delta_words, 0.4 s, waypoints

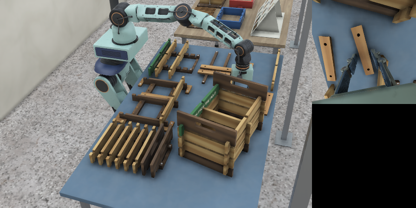R 346 1110 1449, 0 100 -2, -100 1 9, 48. Base. Camera 1944, -4 61 79, 100 7 0

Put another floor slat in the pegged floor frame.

R right 1 down 11 B500500500
